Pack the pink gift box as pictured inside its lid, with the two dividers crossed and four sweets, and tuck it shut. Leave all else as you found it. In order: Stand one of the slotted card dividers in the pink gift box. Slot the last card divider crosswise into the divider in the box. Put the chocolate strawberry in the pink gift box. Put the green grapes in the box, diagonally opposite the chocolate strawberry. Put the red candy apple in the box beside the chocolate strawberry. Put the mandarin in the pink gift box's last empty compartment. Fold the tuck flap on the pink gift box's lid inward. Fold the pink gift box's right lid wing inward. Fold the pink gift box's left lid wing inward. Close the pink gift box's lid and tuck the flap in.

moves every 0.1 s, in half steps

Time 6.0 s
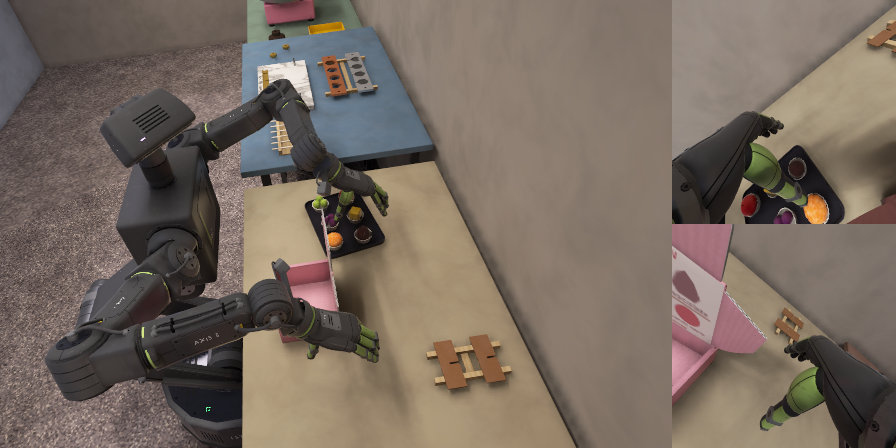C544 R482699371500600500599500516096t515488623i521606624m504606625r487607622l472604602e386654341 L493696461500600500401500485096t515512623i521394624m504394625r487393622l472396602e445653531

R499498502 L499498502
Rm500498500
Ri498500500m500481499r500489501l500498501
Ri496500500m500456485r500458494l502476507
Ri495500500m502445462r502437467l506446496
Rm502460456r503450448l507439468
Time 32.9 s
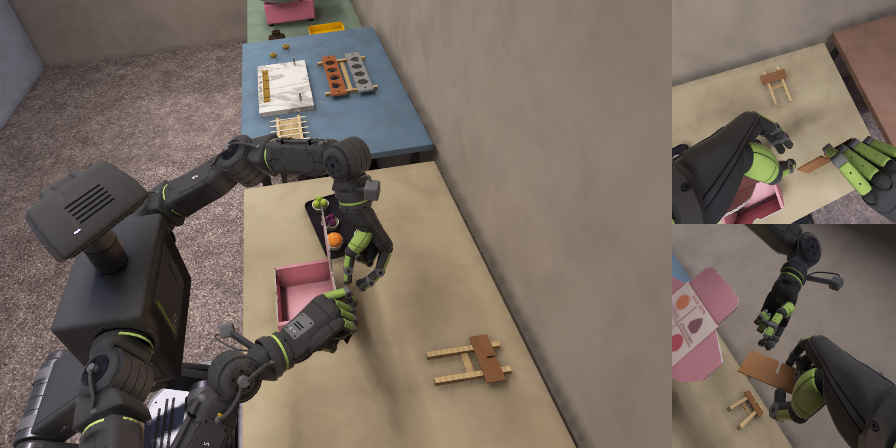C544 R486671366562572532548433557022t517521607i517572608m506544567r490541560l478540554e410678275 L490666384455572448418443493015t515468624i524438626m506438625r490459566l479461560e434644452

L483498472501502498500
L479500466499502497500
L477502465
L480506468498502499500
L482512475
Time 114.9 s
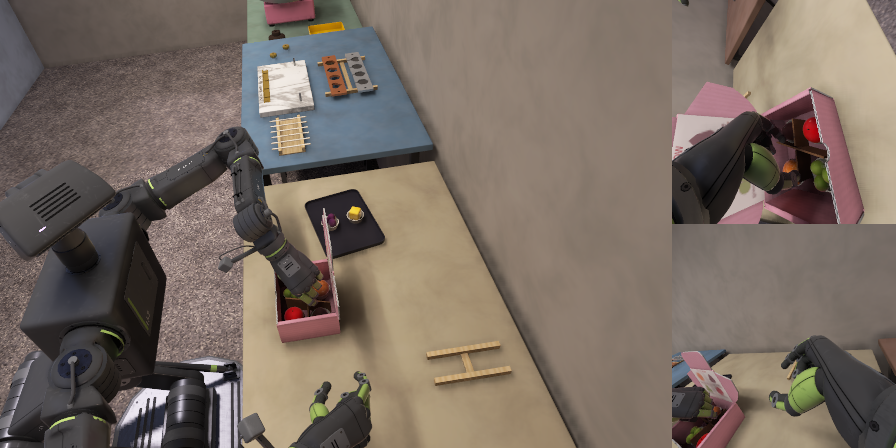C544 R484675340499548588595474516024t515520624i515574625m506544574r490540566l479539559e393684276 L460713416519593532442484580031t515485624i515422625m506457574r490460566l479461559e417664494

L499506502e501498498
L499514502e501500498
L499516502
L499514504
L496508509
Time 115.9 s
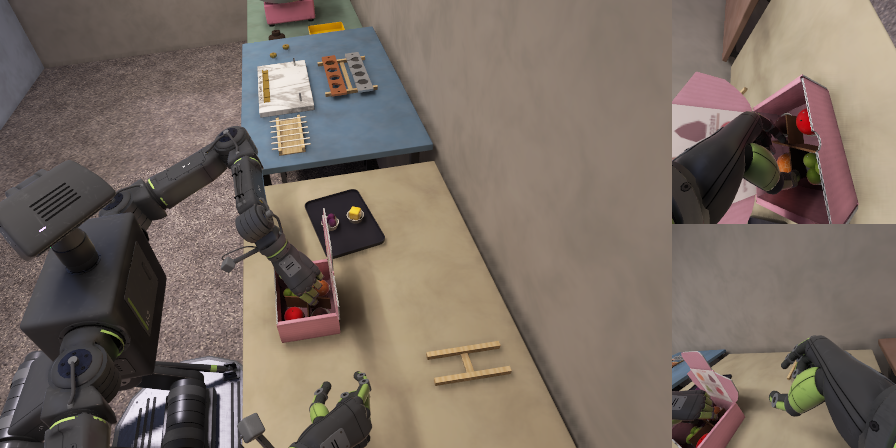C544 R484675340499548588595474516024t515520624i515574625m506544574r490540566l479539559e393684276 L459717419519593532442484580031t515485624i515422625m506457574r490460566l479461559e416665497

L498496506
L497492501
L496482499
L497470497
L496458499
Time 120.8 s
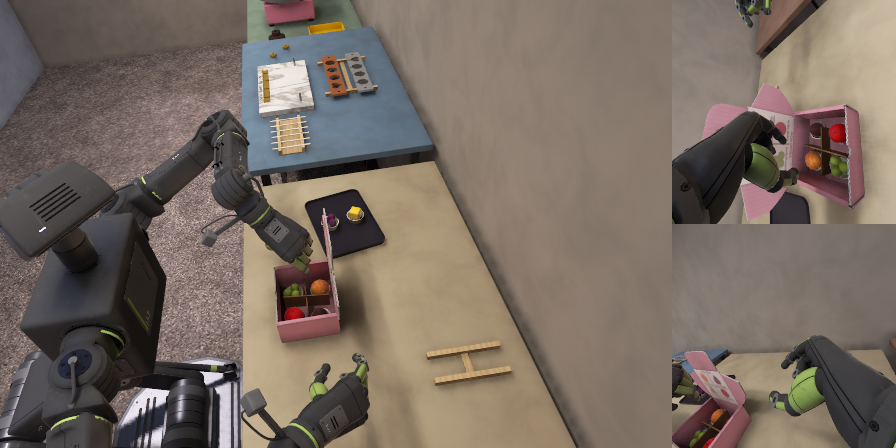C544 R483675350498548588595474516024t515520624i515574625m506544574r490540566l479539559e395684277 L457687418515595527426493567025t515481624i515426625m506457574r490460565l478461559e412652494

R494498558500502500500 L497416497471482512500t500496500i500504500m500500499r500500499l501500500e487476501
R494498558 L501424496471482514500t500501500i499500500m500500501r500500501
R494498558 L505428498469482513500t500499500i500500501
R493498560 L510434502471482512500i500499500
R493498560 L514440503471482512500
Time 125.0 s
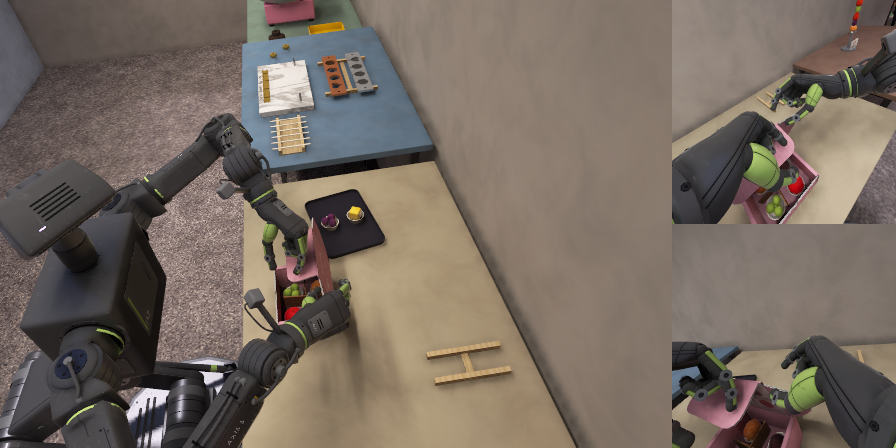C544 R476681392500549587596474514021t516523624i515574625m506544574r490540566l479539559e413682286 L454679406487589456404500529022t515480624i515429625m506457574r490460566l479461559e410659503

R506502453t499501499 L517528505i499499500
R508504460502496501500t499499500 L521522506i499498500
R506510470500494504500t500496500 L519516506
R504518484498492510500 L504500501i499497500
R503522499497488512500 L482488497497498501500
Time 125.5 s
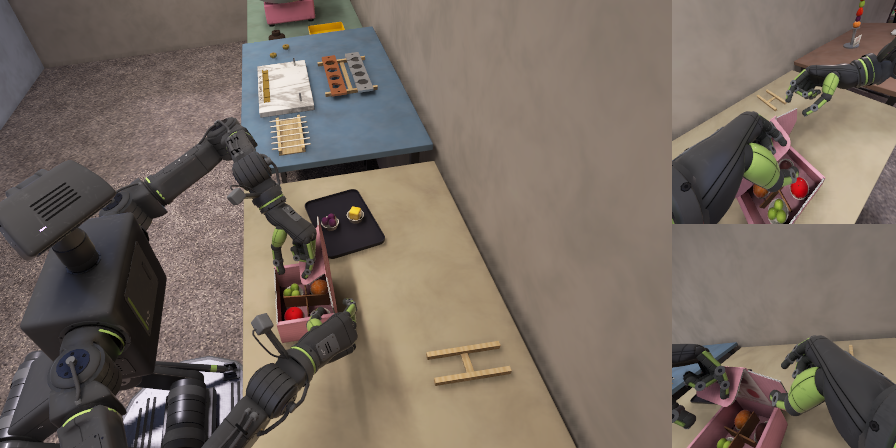C544 R478685384494548587596479519023t515521624i515574625m506544574r490540566l479539559e407684283 L457682406487589456404500529023t515480624i515428625m506457574r490460566l479461559e411662503

R502528505497484514500e515504510 L456498486491494501500i500497500e489490511
R501528507498484514500 L441520480486488503500i500497500
R500526506498484514500 L446540478481482505500
R500528506497484514500 L459552479479482504500
R501526507497484514500 L480556481479484504500i500501500
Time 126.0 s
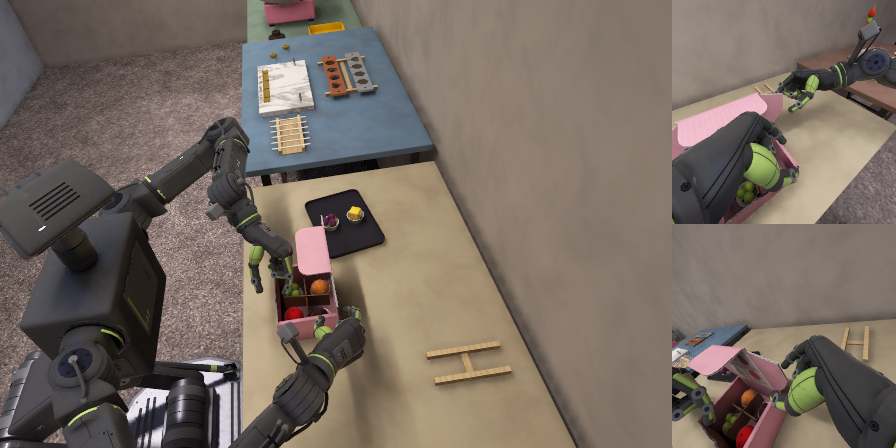C544 R478693385474548584594492534023t515520624i515574625m506544574r490540566l479539559e412686286 L445691400491581442401500516024t515480624i515425625m506457574r490460566l479461559e409664507

R501526507497486514500 L496556483480484503500
R500518504497490512500 L505554487480484503500
R499510504500494506500 L504548489482486501500
L501532492488490502500e507530499
R497500501 L500516496494494500500
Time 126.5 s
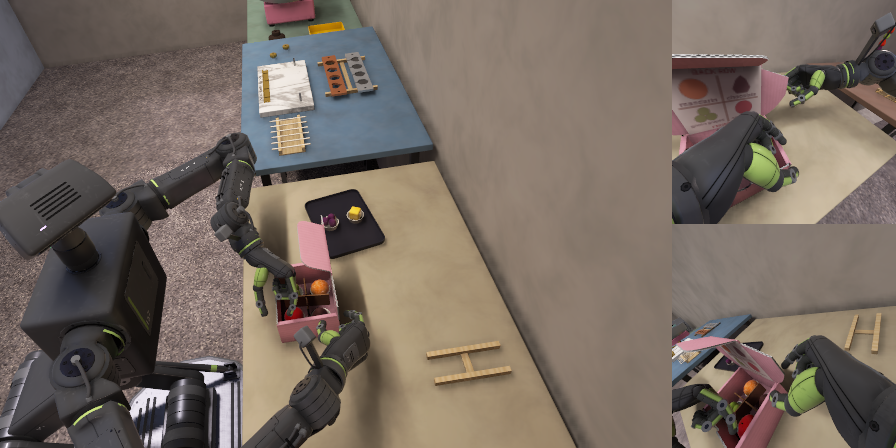C544 R479697386465547581592499540023t515520624i515574625m506544574r490540566l479539559e416688289 L446703396497571430400500504024t515480624i515426625m506457574r490460566l479461559e412676507

R497498501499500502500
hold
hold
hold
R496496500 L497508503
R491498501 L497520503
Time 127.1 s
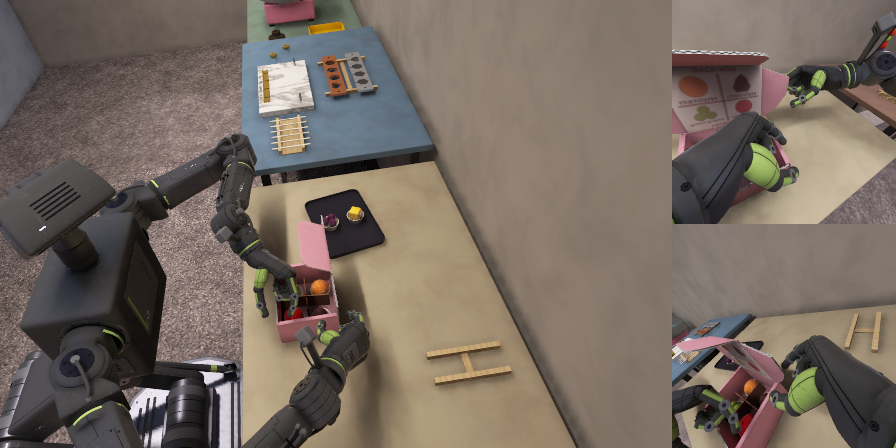C544 R478697385464547581592500540023t515520624i515574625m506544574r490540566l479539559e416688289 L446704396498571429400500503024t515480624i515426625m506457574r490460566l479461559e412677507

R489498500499500497500 L495528502
R487498501 L495528502
R491498501 L497520501
R496498500 L497516501
R497500501
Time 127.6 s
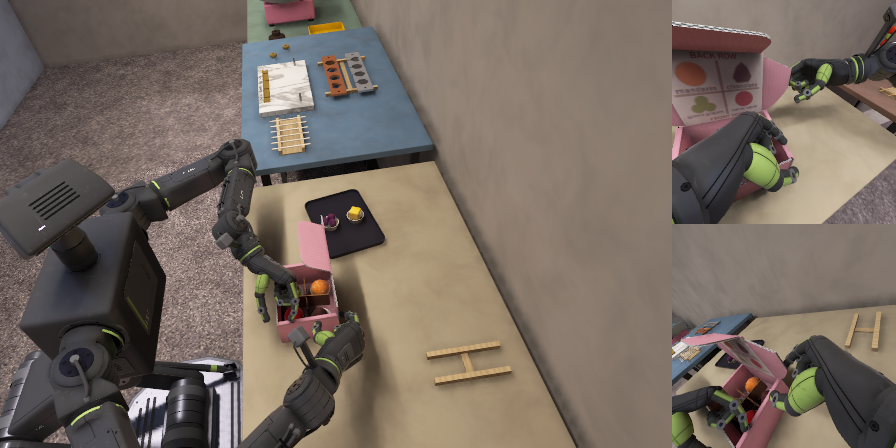C544 R476697385465547581592499540023t515520624i515574625m506544574r490540566l479539559e414688288 L446708396499570429400502503023t515480624i517427625m506457574r490460566l479461559e412682507

hold
Li498499501
hold
R497498501 Li497499501
R492498499500498500500
R484498498
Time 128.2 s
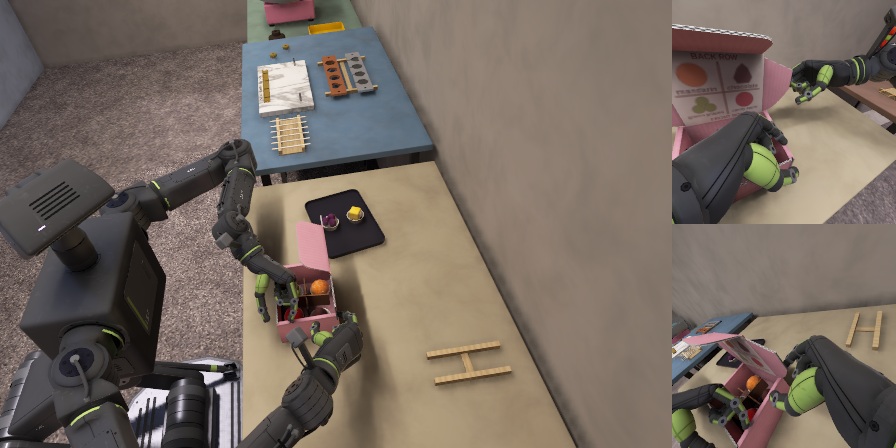C544 R475697385464547581591499541024t515520624i515574625m506544574r490540566l479539559e414688287 L446708396500570429400503503023t515480624i516427626m506457574r490460566l479461559e412682508

R473500498499500502500 Li496498500
R465500497i500499501
R462500502
R464500509i500497500 Li496498500
R465500518i500495500
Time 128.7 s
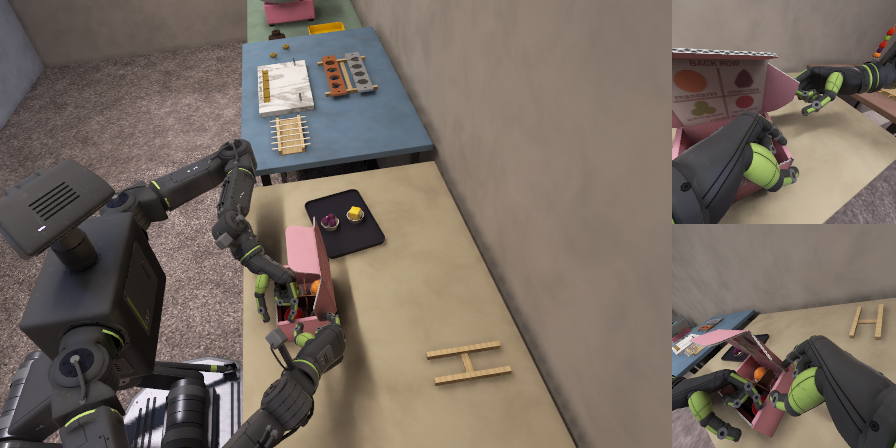C544 R466698385465547581592500540025t515520624i514577626m506544574r490540566l479539559e409687284 L446708396500570429400503503023t515480624i515427626m506457574r490460566l479461559e412682508

R469498524i500495500
R474498528i501494500 Li497497500
R477496531
R481496537i501494499
R488496540e521492513
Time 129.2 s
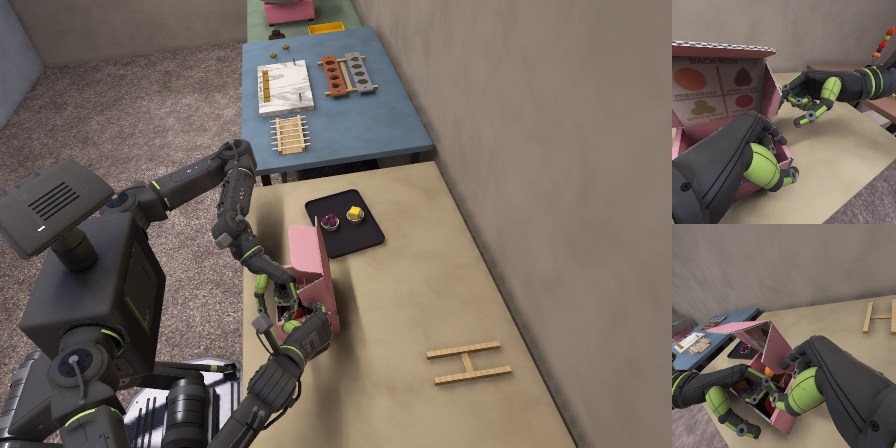C544 R460697393464547581592500540022t515520624i515572625m506543574r490540566l479539559e409687284 L446708396500570429400503503023t515480624i515426625m506457574r490460566l479461559e412682508

R495498539i501497499e524488514
R500498532i501499500
R502498512i500501500
R506498485i500502500
R515498458i500503500 L499506504
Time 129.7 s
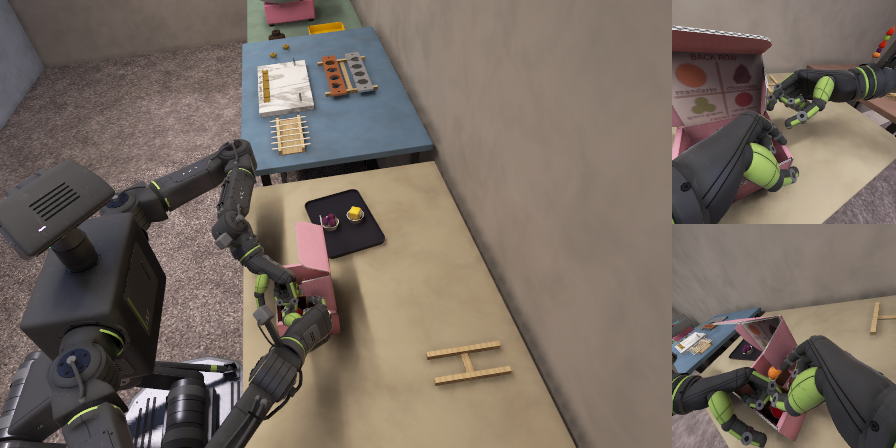C544 R460697395464547581591500541021t515520624i516570625m506544574r490540566l479539559e412686286 L446708396500570429400503503024t515480624i515426625m506457574r490460566l479461559e412682507

R521494444i500504500 L497494507i496497500
R515492441i499504501 L499476519500500506500e486472514
R499490448 L498464536i498499500
R471490460 L496464568493502501500i501502500
R447494476i500499500 L495474593489502500500
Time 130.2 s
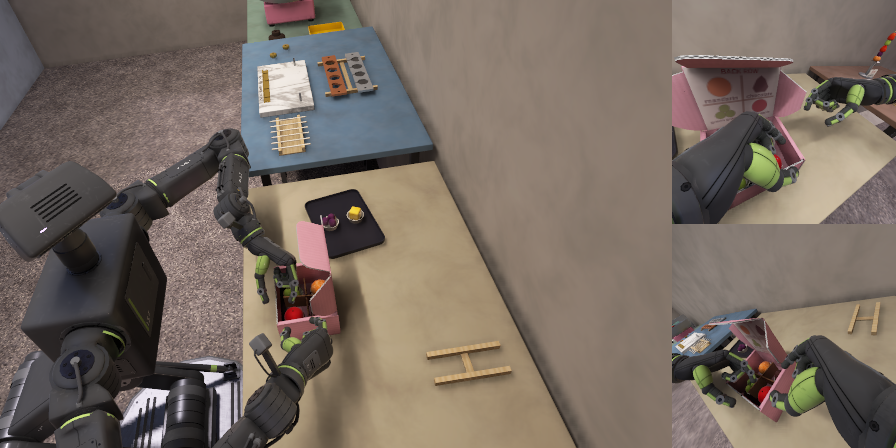C544 R459696381464547581592500540024t515520624i515575626m506544574r490540566l479539559e403686280 L446702407497568427400500504024t515480624i514424626m506457574r490460566l479461559e405678515

R435498502 L495482608487504501500
R437500522498500499500 L496484611487504501500e392510575
R450502544494500498500 L498486611487504501500i501501500
R466504562489502496500 L502486608487504501500
R478504575486504497500 L510490603487506501500
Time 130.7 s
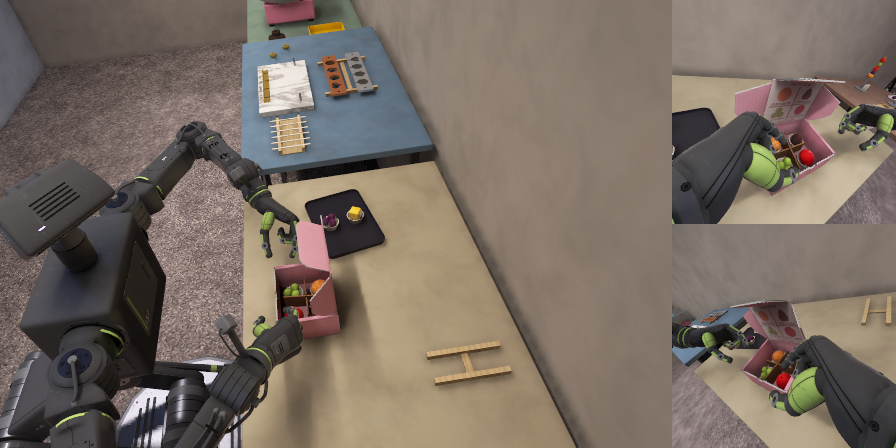C544 R446697391466553578592500539023t515520624i515574626m506544574r490540566l479539559e400685279 L446697436494558419400499507024t515480624i515426626m506457574r490460566l479461559e377682534

R484504582485506494500 L522494595487506501500
R485504585483506493500e581478550 L534498587487506501500
R487504585485506494500 L542502577487506501500
R488502584485506494500 L551502561489504500500
R486504583485506494500 L558500543491502501500
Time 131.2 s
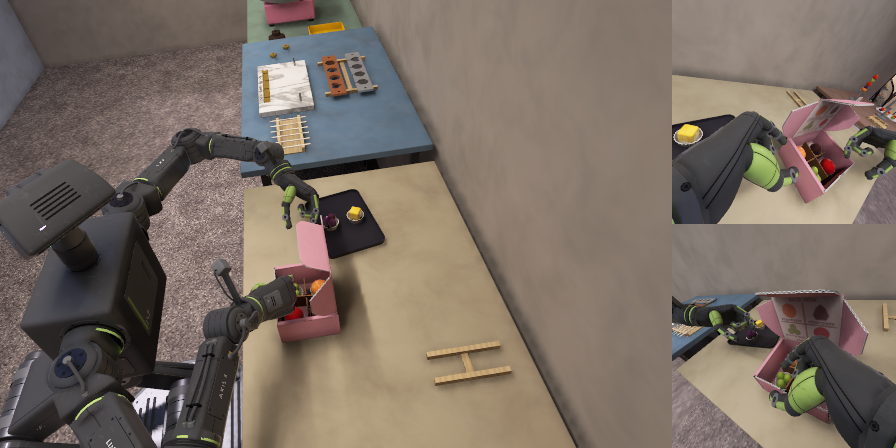C544 R442699414473565571594501535023t515520624i515574626m506544574r490540566l479539559e422680294 L457697457490548413401500511024t515480624i515426626m506457574r490460566l479461559e370688536

R486504578488506493500 L562500518496502500500
R489508571490506494500 L558500495
R492512557493504497500e545488570 L542500472e544494483
R494516543e530498549 L524500458
R497512525e516502530 L510500465
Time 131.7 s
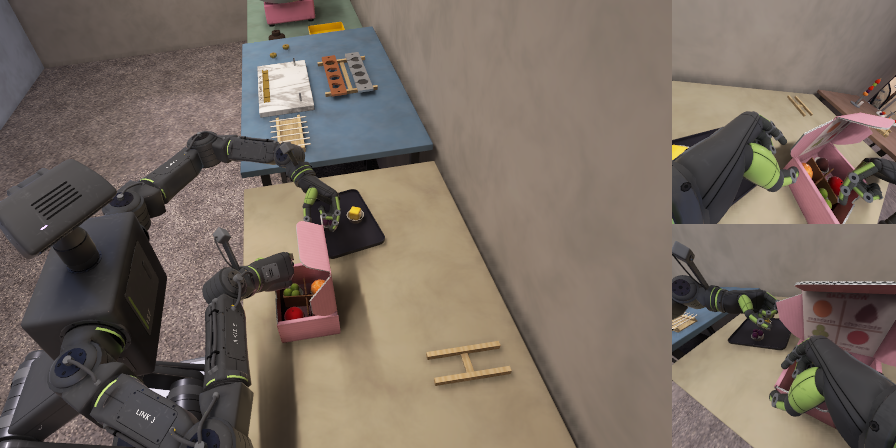C544 R440702430477571567595501533023t515520624i515574626m506544574r490540566l479539559e437677314 L469697453489547412401500512024t515480624i515426626m506457574r490460566l479461559e382689531

R497506512 L502500479
L499498491
hold
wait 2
L499498497
R500498496 L498496495
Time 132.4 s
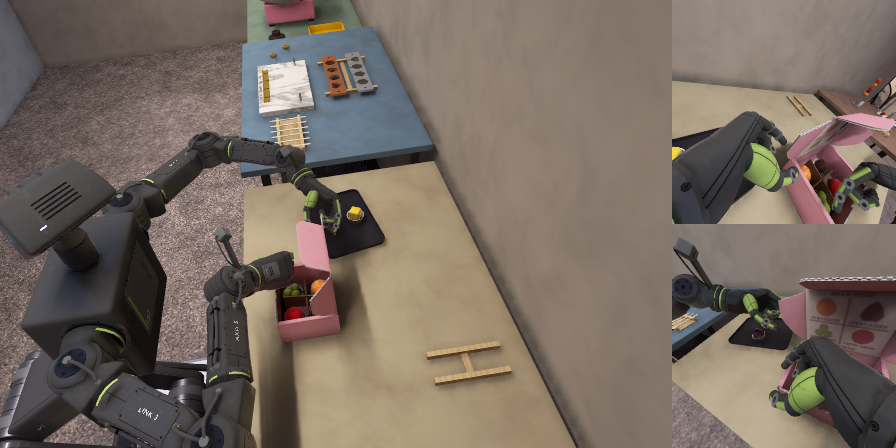C544 R440703431477571567595501532023t515520624i515574626m506544574r490540566l479539559e438677315 L470698451490547412401500511024t515480624i515426626m506457574r490460566l479461559e383689531

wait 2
L499498497
hold
R498500499
R496510500 L496498500
R493520501501500498500 L491498501
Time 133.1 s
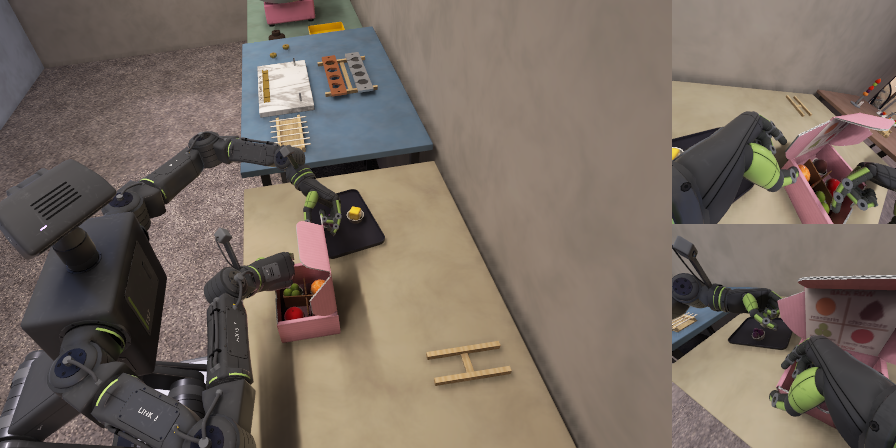C544 R440704431477571567595501532023t515520624i515574626m506544574r490540566l479539559e438678315 L469697451490547412401500512024t515480624i515426626m506457574r490460566l479461559e383689531

R494528500 L487498499
R496530500 L486496498
R498522499 L487498499
R496518499
hold
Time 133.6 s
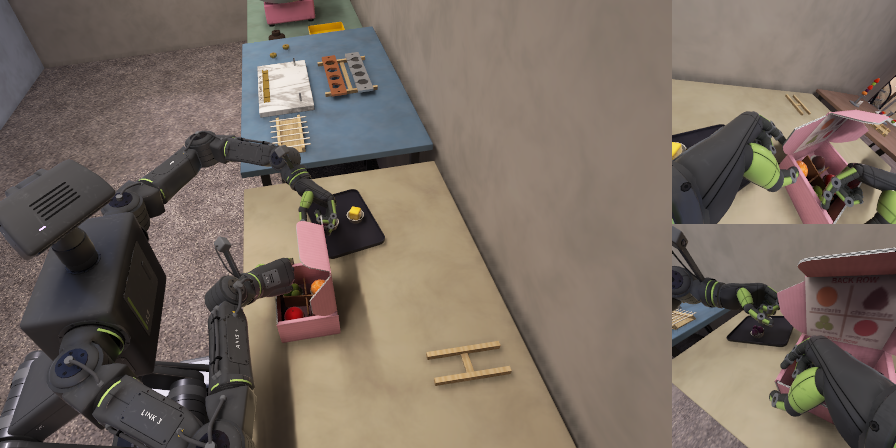C544 R440708431479570568595498532023t515520624i517573625m506544574r490540566l479539559e438682315 L467697451490547412401500511024t515480624i515426626m506457574r490460566l479461559e381689532

R497516501i498501500 L500498500
hold
Ri497502500
hold
hold
Ri497502501
Ri496503501 L500500500
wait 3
L494500500
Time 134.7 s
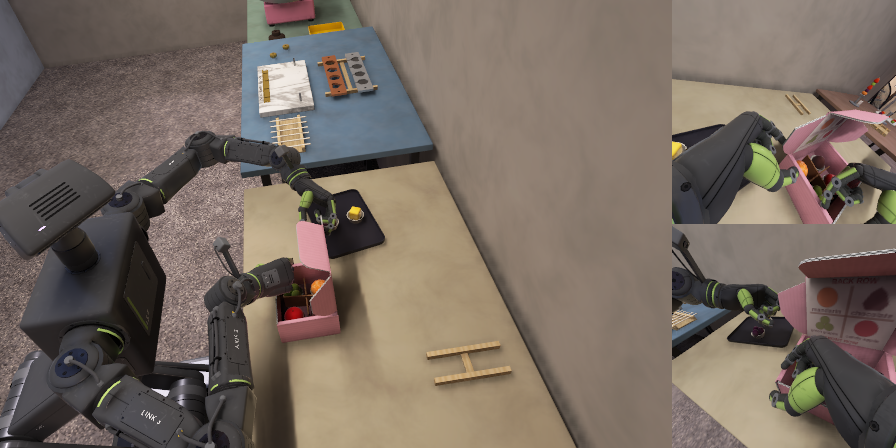C544 R440708431479570568595497532023t515520624i515573625m506544574r490540566l479539559e438682315 L466697451490547412401500512024t515480624i515426626m506457574r490460566l479461559e381689532

L484500498
Ri496504500 L472500495
L465502490
L466502484i500502499
L468502478
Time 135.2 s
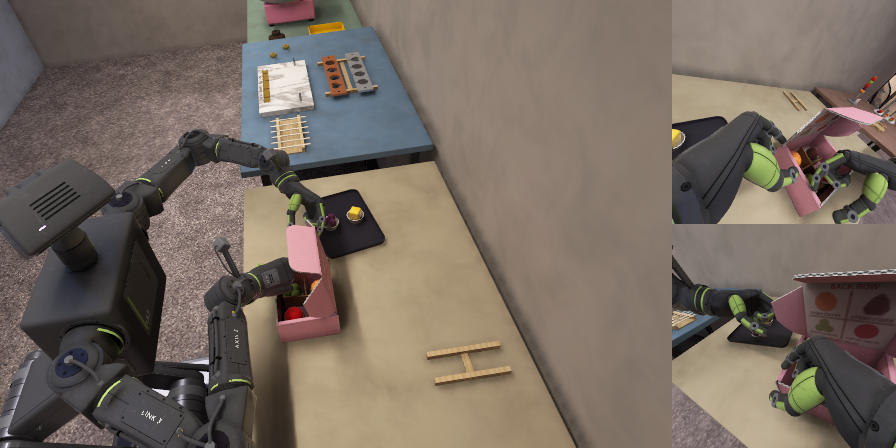C544 R440708431479570568595497533023t515520624i515573625m506544574r490540566l479539559e438682315 L458698449490547412401500511025t515480624i515424625m506457574r490460566l479461559e376688534

L473500472i500504499
L479498468i500504500
Ri497505500 L485498464
L490496461i501504500
Ri497505501 L497496460i501504500
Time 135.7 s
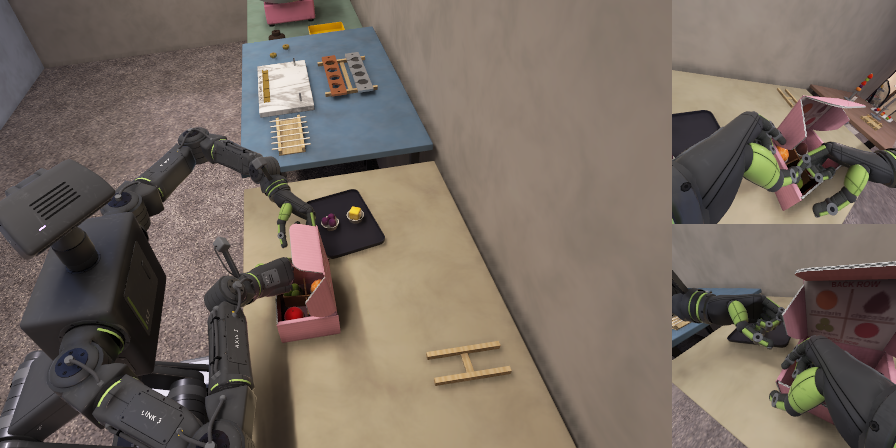C544 R440708431479570568594497533023t515520624i515573625m506544574r490540566l479539559e438682315 L454698440490547412401500511024t515480624i514426625m506457574r490460566l479461559e376687534

R498518499496500505500 L504496458i501504500e525488493
L508498464e525488491
L509498478e521492491
R500516500 L504500506
R500512500 L498498536i501499500
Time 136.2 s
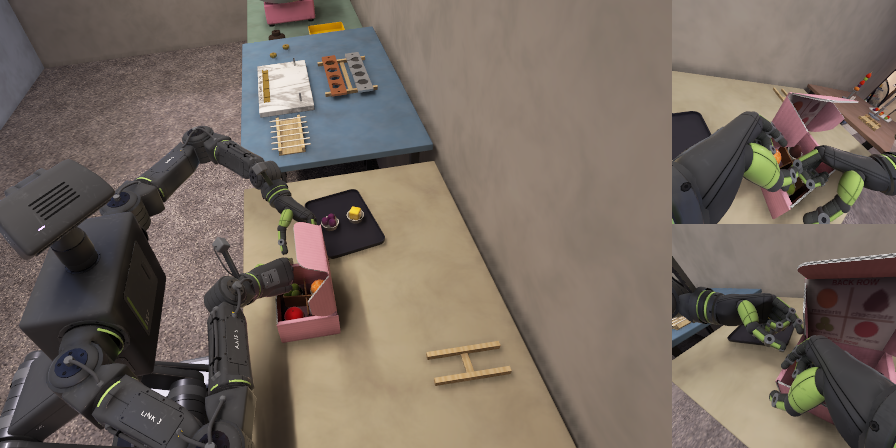C544 R440708431479570568594497533023t515520624i515574626m506544574r490540566l479539559e438682315 L455698436490547412401500512022t515480624i515430625m506457574r490460566l479461559e380685532

R500498496 L505496558501502498500i500498500
R501480487 L514490562i500497500
R507466466501496503500 L516486545500504494500
R509460439507492499500i500499499e454486427 L514484523500506489500
R512468412510492496500i501497499e428496400 L510482508501508487500
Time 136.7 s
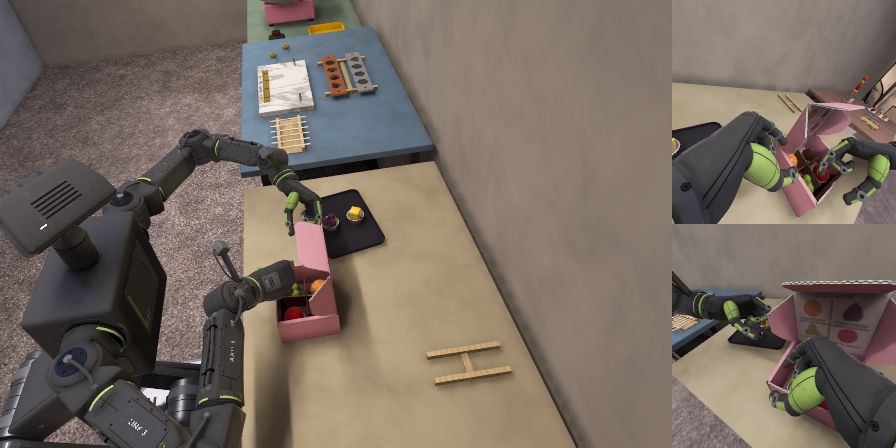C544 R441701422476569569593497536025t515520624i513577626m506544574r490540566l479539559e433679307 L458695449489548413401506515023t515480624i516427625m506457574r490460566l479461559e376688534

R514476396511490494500i502496499 L508482501501508487500
R514480389511486494500 L509482499502508486500
R516478390513486494500 L513480501502508486500
R520478392515486495500 L518480503501508487500
R524478398515484495500 L523478503502508486500
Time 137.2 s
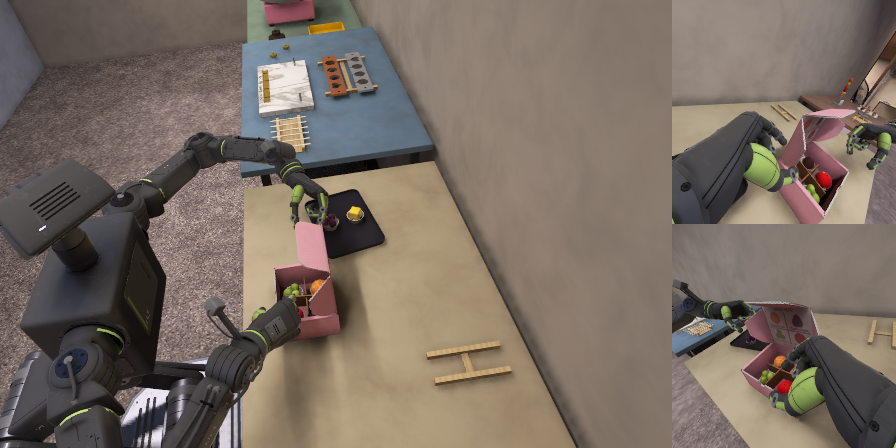C544 R447695393472561574589487544023t515520624i515574625m506544574r490540566l479539559e405683282 L462690449489550414404518523023t515480624i516427625m506457574r490460566l479461559e380690532

R540476411518480492500 L523478501502508486500
R556472430521478491500 L524478499499508487500
R571472462518480492500 L526482493499506491500
R578472495513486494500 L527486487
R579476523507492499500 L525488482e530488484
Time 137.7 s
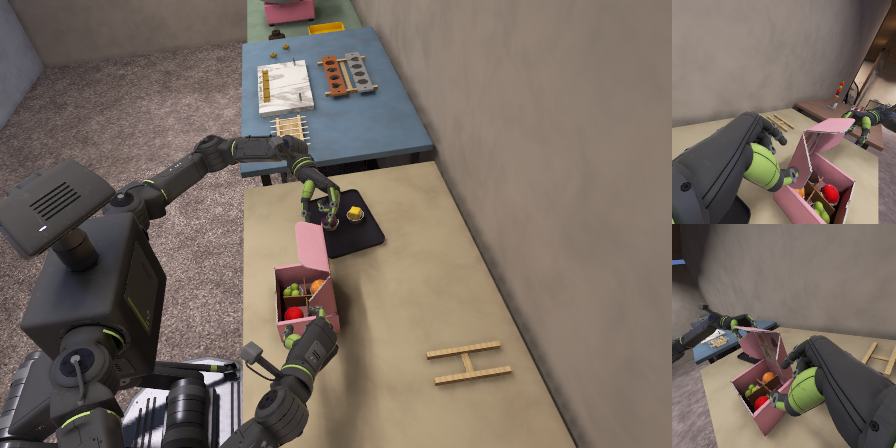C544 R465688381464552578580474554023t515520624i515574625m506544574r490540566l479539559e405687282 L470685447488551415407526528023t515480624i516427625m506457574r490460566l479461559e388691528

R576478541 L521488480e525488486
R562480555 L512492486e517496490
R543482558 L505494493e509500495
R523486544 Le503498499
R510494523
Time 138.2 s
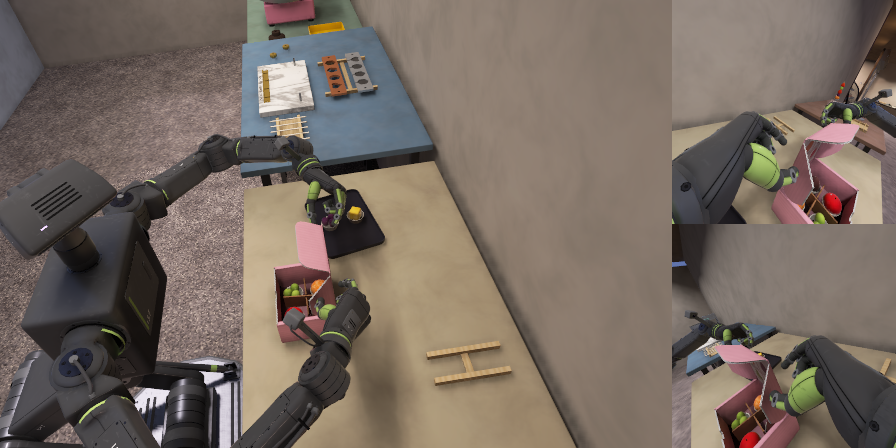C544 R478684393463551578580474555023t515520624i515574625m506544574r490540566l479539559e422686294 L472684444489551415407526528023t515480624i516427625m506457574r490460566l479461559e392689526

R503496508501502498500
R499498502
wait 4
R497498501
R497498503
L496498500
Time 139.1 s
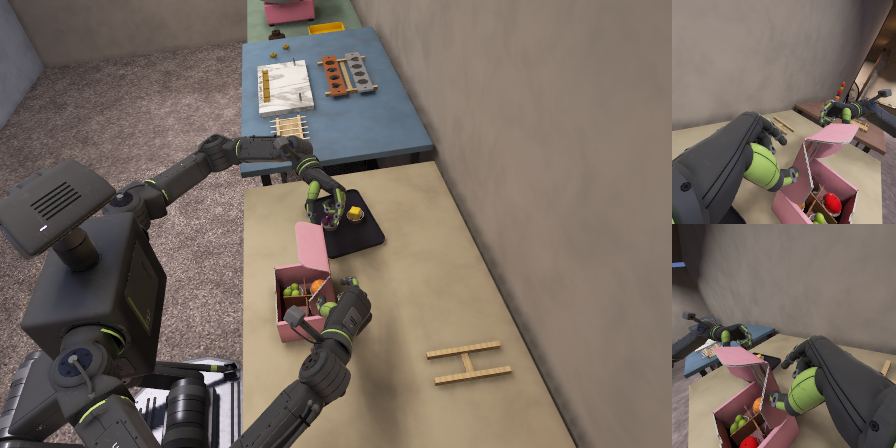C544 R478684394464551578580474554023t515520624i515574625m506544574r490540566l479539559e423686294 L472684444489551415407526528023t515480624i516427625m506457574r490460566l479461559e391689526

hold
hold
R491498501 L491498494
R483498504 L486498488
R478498511500502500500 L480498481499500497500
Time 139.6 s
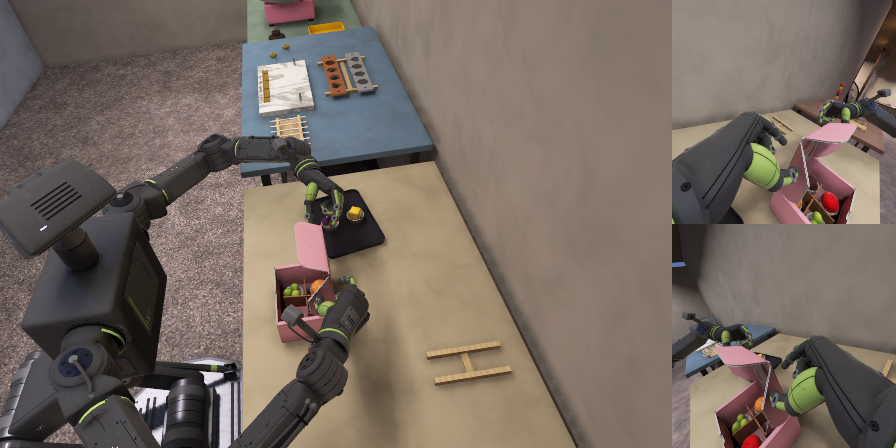C544 R477684394464551578580474554023t515520624i515574625m506544574r490540566l479539559e422686294 L471684443489551415407526528023t515480624i516427625m506457574r490460566l479461559e391689527

R476500516 L480500475
R475500518 L483500474500498500500i499499500
R479500520t501499501 L485500472t500501500
R480504518 L484502476500500500500
R477508514 L482508480
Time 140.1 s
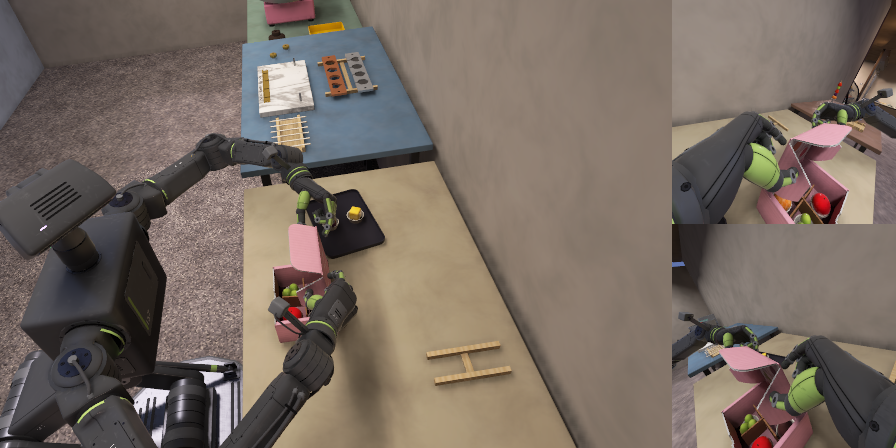C544 R471685399464551578580474554024t515519625i515574625m506544574r490540566l479539559e421686293 L466685436490551415407526527024t514481624i515426625m506457574r490460566l479461559e390689527

R471514508 L476514486
R467518502 L470518490
R470520499 L470520494e480500511
R475520497 L475520497
R479520498 L480520496t501499500
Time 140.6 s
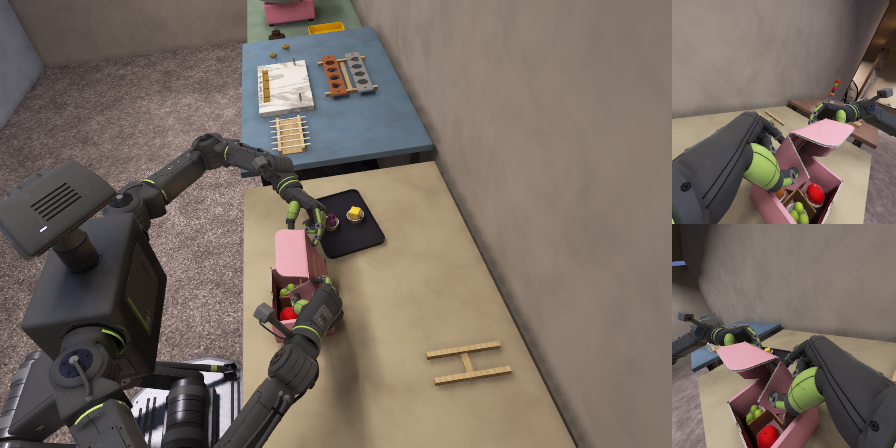C544 R464690400465551578580474554025t515519625i515575625m506544574r490540566l479539559e417687290 L460690434490551415407526527025t515481624i515425625m506457574r490460566l479461559e386689530

R482520497t500501499 L482520497i500501500
R484522498 L484520498
R484522496 L485522500
R486522497t500505500i500497500 L487522501
R489522496t500507499i500494499m500500497r500500497l500500498 L488522502i500502500
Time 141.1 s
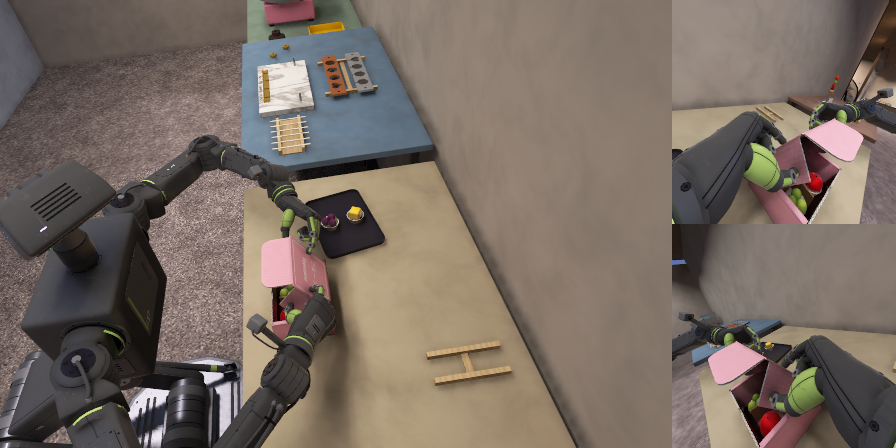C544 R460696399465551578580474553025t515519624i515575625m506544574r490540566l479539559e414690288 L456696434490551415407526527025t515481624i515425625m506457574r490460566l479461559e382692531

R491520496 L491518501t500498500
R494516498t500505499m500500497r500500497l500500497 L493516501t500494499i501506499m500500498r500500499l500500499
R496510499i500496500m500500497r500500497 L495510502m500500497r500500497l500500497
R498504499t501502500m500500497l500500498 L497504501t501494499m500500497
R498500499t501500500i500499500r500501498l500501498 Lt501497500i500503500m500500497r500500497
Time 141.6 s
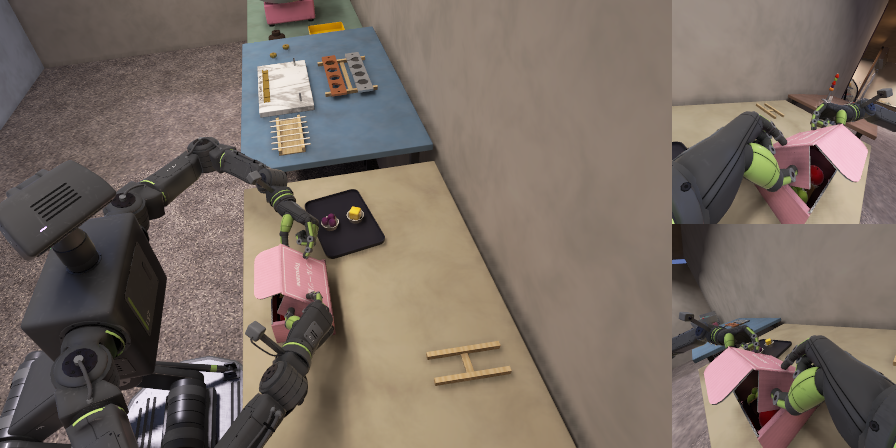C544 R459700398464551578580474554019t514524624i515572625m506544569r490540561l479540556e413691287 L455700434490551415407526527020t515477624i516428625m506457572r490460563l479461557e381694532

Ri500501500l500501499 Lt501499500i500502500m500500497r500499498l500499498
Rt501499500m500500501r500501501l501500501 Li500501500l500499499
Rm500500502r500500502 Lt501500500m500499500
Rt501498500i500501500l500499502 L497498501t500501500i499500500m500500501r500500501l501501501
Rm500500502r500500502 L492492503504498500500t500502500i499498500m500500502l500500501
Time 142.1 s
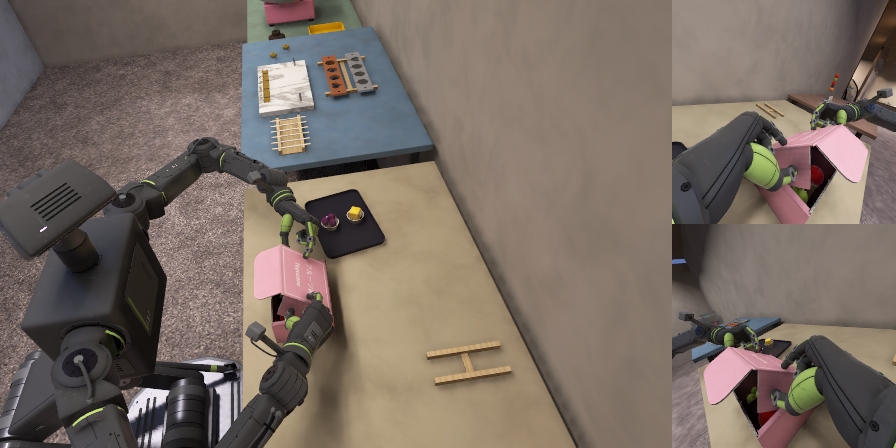C544 R459700398464551578580474554021t515523624i516573625m506544570r490541562l479540556e413691287 L455700434489551415407526527021t515478624i516428625m506456570r490459562l479460556e381693531

Rt500499501m500500502l500500502 L486482507509494499500t500506500i499495500m500500503r500500502l500500502
Rt500502500i500498500r500500501 L478468511516492498500t501508500i500493500m500500504r500500502l500500502
R497498501500502500500t500504500i500496500m500500499r500500499l501500500 L473458513520490497500r500500502
Rm500500498r500500498l500500498 L473448502522488498500r500500502l500500501e485436505
Rm500500497 L479442487520486497500l500500501
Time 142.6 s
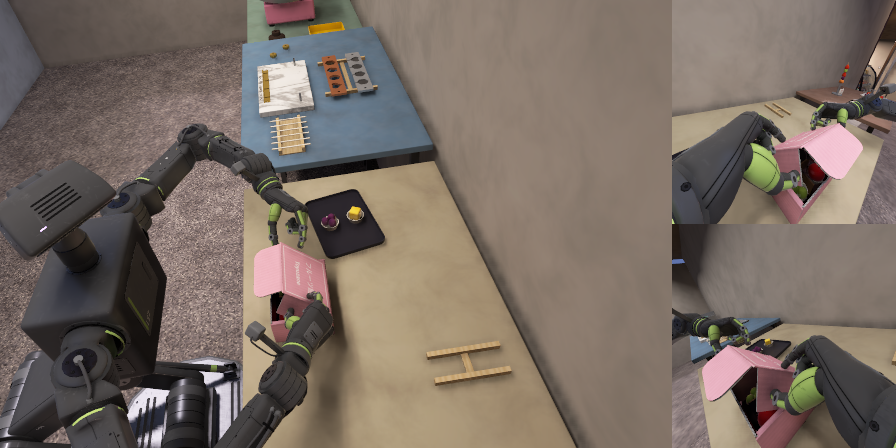C544 R459700398465551578581474553020t515523624i516573625m506544570r490541563l479540557e413691287 L450692436497564423406524524032t515486624i515420625m506456574r490459565l478460558e376681534

Rt501502500i500498500 L484446470520486497500r500501501
R497500501500502500500t501500500m500500499 L488456456520488497500
Ri500499500m500500501 L493474443518488499500l501501501
Rm500500502r500500501l501500501 L495494431517490500500
Rt500499500m500500502 L498504424515490500500
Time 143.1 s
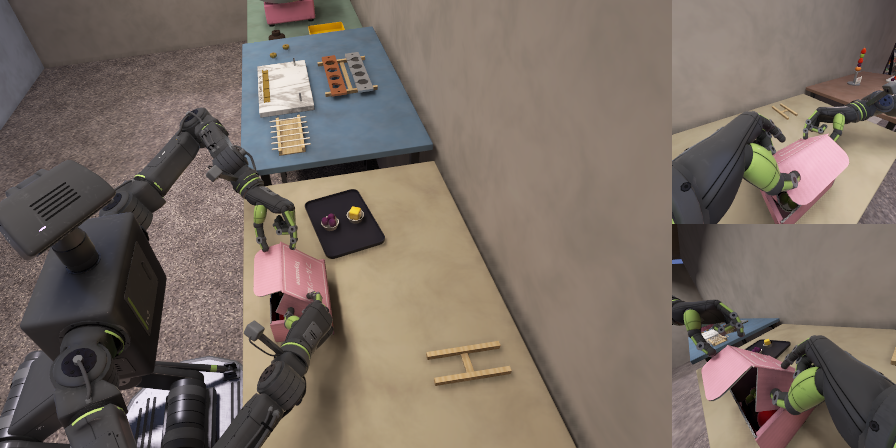C544 R459700398466551579581474552020t515523624i516573626m506544570r490541562l478540556e413690286 L447684424506577436404522517033t515486624i515420625m506456574r490460566l479461560e387667527

Ri499500500m500500502r500500502 L500508425516490498500
R497500501500502500500l500500501 L501512438513492499500e557462445
L501514455509494499500e540472456
Rm500500501l500500501 L503518477504496500500
R497498503r500500501 L505522493t499500501
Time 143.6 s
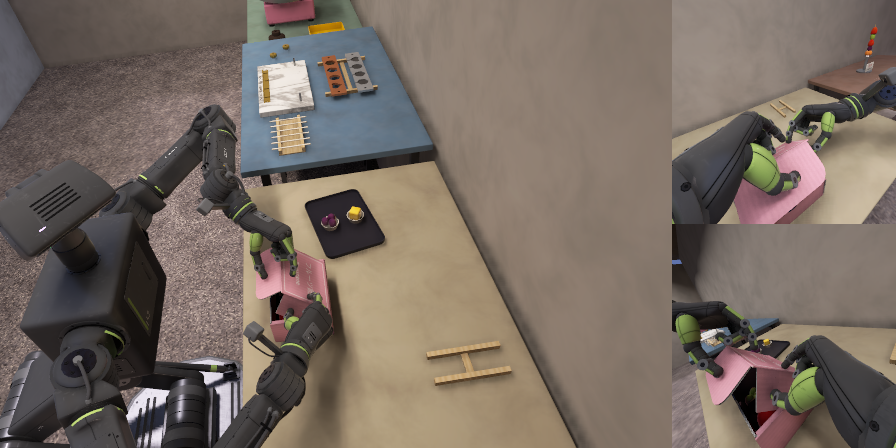C544 R459700398466551579582474552021t515522624i515574626m506543572r490541564l479540558e412690286 L448688410510583445403521513033t515486624i515420625m506456574r490460566l479461560e400659514

R495500502 L506522502
Rm500500501 L507520503
R496500500 L507516503
R496500500 L509514504
R495500502 L509512504
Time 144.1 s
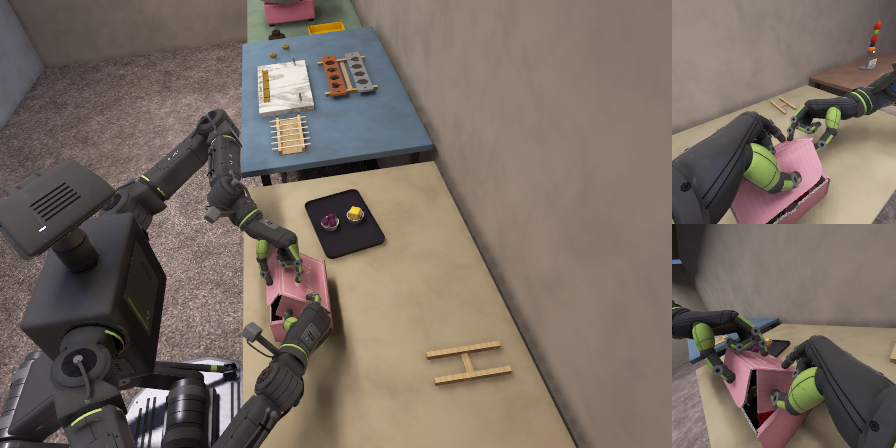C544 R458700398466551579582474552022t515522624i515575626m506543573r490541565l479540558e412690286 L451693410510583445403521513034t516487625i515420625m506456574r490460566l479461560e402663514

R497502503 L511510504
Rl500500501 L507506503t498498499
R497500501 L504502501t497497499
Lt497496499
hold
